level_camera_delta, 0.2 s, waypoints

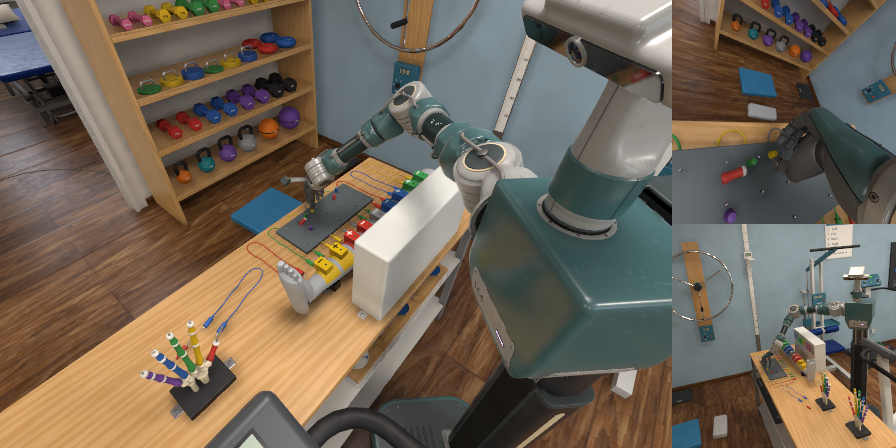R -94 762 926, 0 100 0, -25 0 97, 18, tips 15 30 124, 22 63 125, 4 63 126, -13 64 121, -28 66 110. Base. Camera 1577, 0 68 73, 100 1 0

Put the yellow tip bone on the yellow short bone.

R501520500500499500494t501503499i499499500m500497499r500497500l500498500 B500500500
